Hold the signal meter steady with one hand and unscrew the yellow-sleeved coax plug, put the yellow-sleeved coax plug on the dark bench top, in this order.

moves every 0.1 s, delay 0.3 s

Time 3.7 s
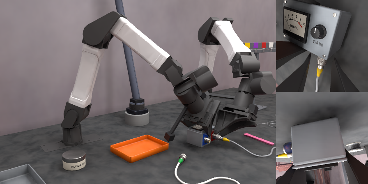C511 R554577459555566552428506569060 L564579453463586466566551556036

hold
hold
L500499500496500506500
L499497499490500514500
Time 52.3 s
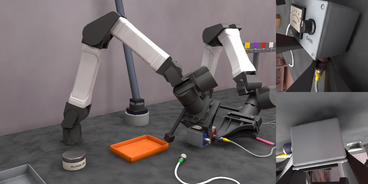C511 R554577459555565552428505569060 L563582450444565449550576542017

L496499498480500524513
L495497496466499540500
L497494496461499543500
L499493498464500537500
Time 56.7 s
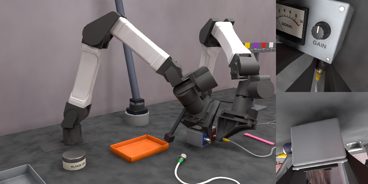C511 R554577459555565552428505569060 L564583451470591472570541559017

L500493501471500531479
L499498503491501509500
L498500502511501489500
L498503503529502471500
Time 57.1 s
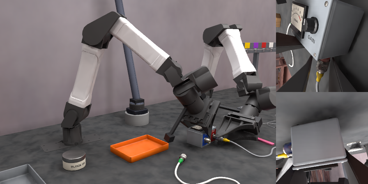C511 R554577459555565552428505569060 L562582449437550441538587532030

L499503504538502460500
L500502505537502460500
L499501504528501469508
L498499502509501491500
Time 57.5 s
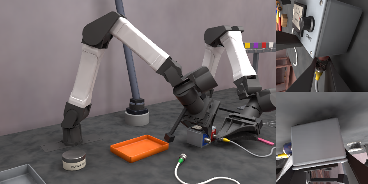C511 R554577459555565552428505569060 L563582449437550441539586532017

L496499500489500513513
L494498498472500533500
L495496497463500543500
L497493499463500541500
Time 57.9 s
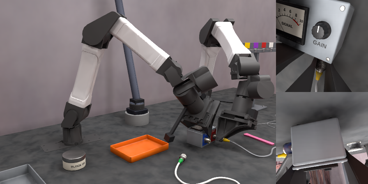C511 R554577459555565552428505569060 L564583451470591472569541559017

L499493502471500531479
L498498504491501510500
L499502503511501489500
L498503503529501471500
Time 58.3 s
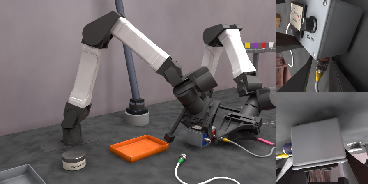C511 R554577459555565552428505569060 L563582449437551441539586532030

L498504504539501460500
L499503505538501459500
L499501504529501468508
L497500502509501491500
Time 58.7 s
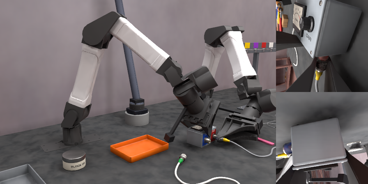C511 R554577459555565552428505569060 L563582449436550441539587531017

L495499500489500514513
L494498498472499534500
L496495496462499543500
L499493498462500541500
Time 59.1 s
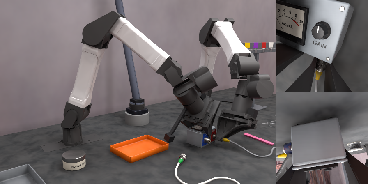C511 R554577459555565552428505569060 L564582451471591472570540559017

L500493501471501531479
L499497503492501509500
L499502503512501488500
L499503503529501471500
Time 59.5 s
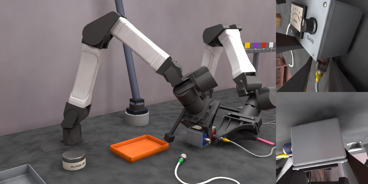C511 R554577459555565552428505569060 L562582449437550441538587532030

L499504504538501460500
L500502505537502460500
L500501504528502468509
L498500502509501491500
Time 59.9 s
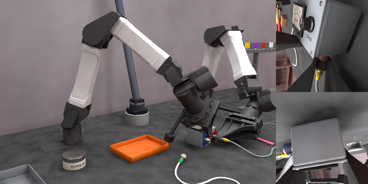C511 R554577459555565552428505569060 L563582450437551442540586532017

L496499500489500514513
L493499498472499534500
L496495496462499542500
L499493497462499540500
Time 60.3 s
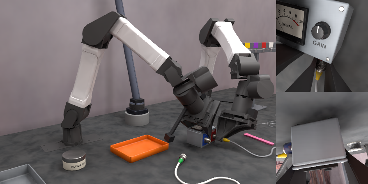C511 R554577459555565552428505569060 L564582451470591472570541559017

L501493500470500531479
L499497503491501510500
L497500504512502490500
L498503504530501471500
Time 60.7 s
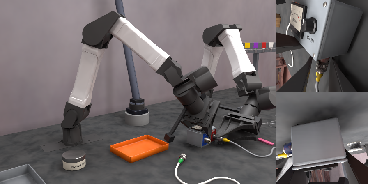C511 R554577459555565552428505569060 L563582449437550441539586532030

L498503505539502460500
L499502505537502459500
L498501504528502468508
L497500502509501492500
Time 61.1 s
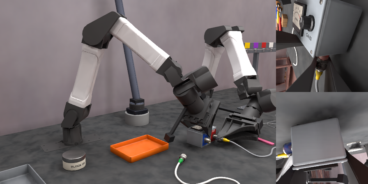C511 R554577459555565552428505569060 L563582449440557444544582537017

L495499500490500515513
L493498497472499534500
L496494495462499543500
L498493497462500541500
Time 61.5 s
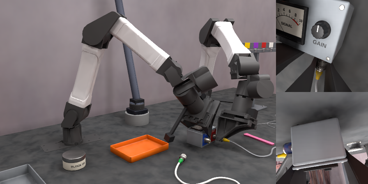C511 R554577459555565552428505569060 L564583451470591472570541558017

L499494500471500531479
L497499502491501510500
L498503502512501488500
L498504503529501470500
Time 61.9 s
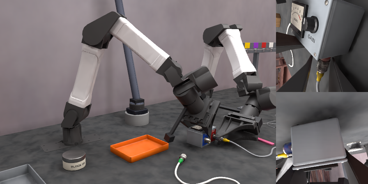C511 R554577459555565552428505569060 L562582449437550441539586532030

L499505505538501459500
L500503506537502460500
L499502505530502467500
L498501504518501480500
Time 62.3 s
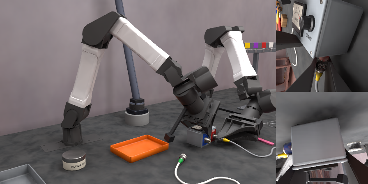C511 R554577459555565552428505569060 L562582449437550441539586532017

hold
L495500502503500500500
hold
hold
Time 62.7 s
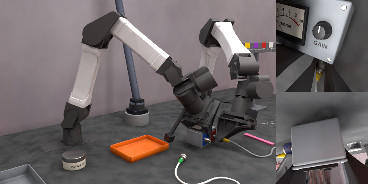C511 R554577459555565552428505569060 L564583451474594476572535560017

R479518501499501511500 L502500493498499500500
R475520504500500513500 L509499485494498497500
R471522506501499515500 L514497477490498494500
R468524508502498517500 L519496469487497492500
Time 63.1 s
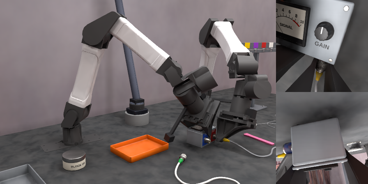C511 R554577459555565552428505569060 L564583451476594477572533561017

R463525510503497518500 L524494461484496490500
R459526512503497519500 L529492454481496488500
R459526513504497520500 L529491453480496487500
R460525513
hold
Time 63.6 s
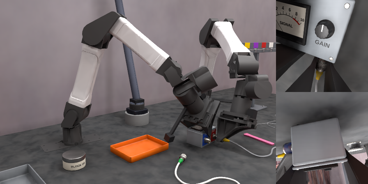C511 R553577460554565553427504568060 L566583450478595476572532561017

L526493456
R457526514 L528492454480495488500
R449530517505496525500 L536487444476490486500
R442533520506495528500 L543483434472486484500
R440534520507495529500 L544483433471487483500
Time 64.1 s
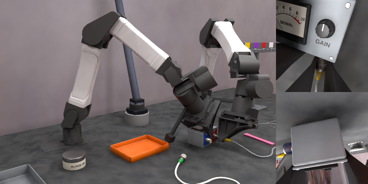C511 R553578460555565553428505569060 L567582449479595476572532561017

hold
hold
R436534521508495531500 L544485430471498480500
R434535522508495533500 L547485426470505478500
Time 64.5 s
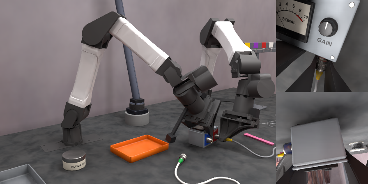C511 R554578460555565552427507568060 L568582448480595475569532565017

R432535523 L546486427470504479500
hold
hold
R427535526511495535500 L546484427467485480500
R426536526511495536500 L548482425466477481500
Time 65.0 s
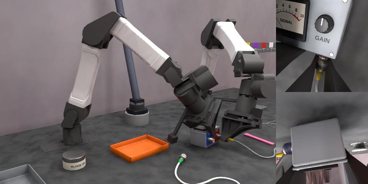C511 R555578459556565552427509568060 L569582447478595477575532557017

R426535527 L548481425466479481500
L547481425466485480500
hold
L546482425
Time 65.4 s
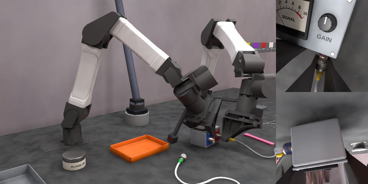C511 R555578459556565552427509568060 L570581447480595475570532564017

L546482425467491479500
R425535527512495537500 L548483422468500478500
R424535528 L549485420468508476500
L549485420467507476500
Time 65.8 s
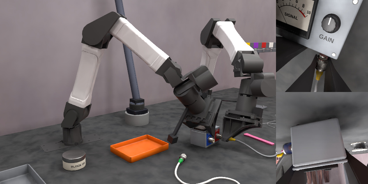C511 R555578459556565552427509568060 L570581447481595474568532566017

hold
R424535527512495538500
hold
hold
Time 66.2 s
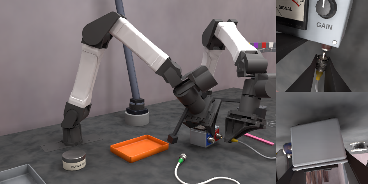C511 R554578460555564554426508566060 L575581440483593468578533554017

hold
L504498495498499498500
hold
R441529511504502532500 L502499501501499499500
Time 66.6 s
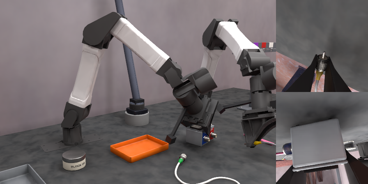C511 R551579463550563559422503563060 L581578428495587451580533550017

R448524509503503528500 L500501508506499499500
R455522507502504525500 L496504520513498499500
R463520506501505521500 L493508531520497498500
R471516504500505517500 L490511538525496498500
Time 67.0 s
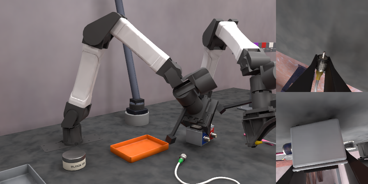C511 R552578463551563559422503563060 L582578428496588452580531551017

R477514503499505514500 L489512541527496498500
R485510500498505510500 L491512537525496499500
R493506497497504506500 L494511529520497499500
R495505496498503504500 L497509518513498499500
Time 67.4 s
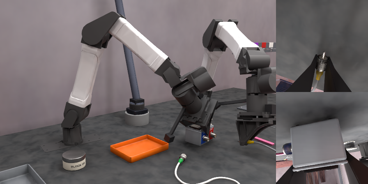C511 R552577463553563556425505566060 L579581440499597476578515560017

R495505497 L499507509
hold
hold
hold
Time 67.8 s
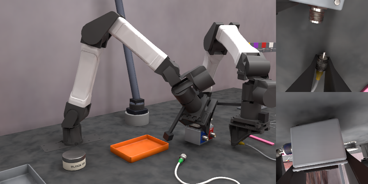C511 R553576463555564554426506567060 L577585450501600499577500564017

R497503499499501502515 L500501500501500500519
R499501500499500501500 L500500500
R496496496499501501500 L501493500
R491490492498502502500 L501485502499500500500
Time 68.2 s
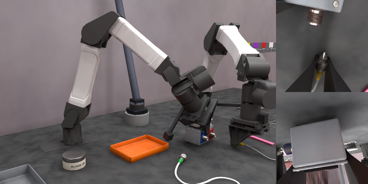C511 R553576463555564554426506567060 L577586450501600500577500564017

R487480492496504501500 L500473506495500499500
R484474493492506500500 L499464510490500499500
R479473495487511499500 L498462518483500498500
R475477497482515500500 L495466525477500498500
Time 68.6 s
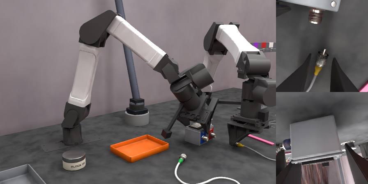C511 R551574462554565553427506568075 L577582450501600500577500564036

R473481498479518500500 L495470529473500498500
R475484498479518500500 L496475529473500498500
R480487500483514500500 L498481524478500498500
R487490501489510500500 L499487517485501498500
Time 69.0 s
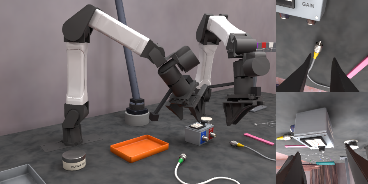C511 R543564460561573532438519576075 L576569457503597476576513563036

R493495501494505500500 L499493510
hold
hold
hold
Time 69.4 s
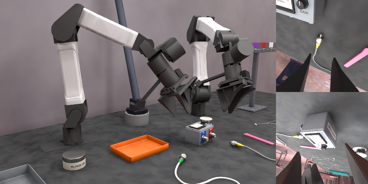C511 R537560460564576506451535580075 L575562465506587452577527558036

hold
hold
hold
hold
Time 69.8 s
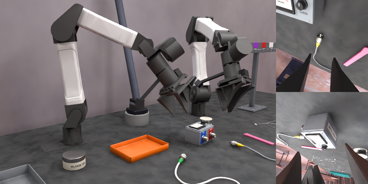C511 R536560460564576505451536579075 L575562466506587451577527557036

hold
hold
hold
hold
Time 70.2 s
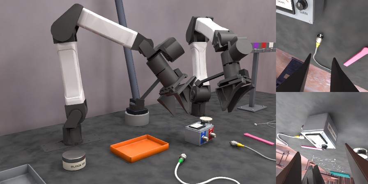C511 R536560460564576505451536579075 L575562466506587451577527557036

done
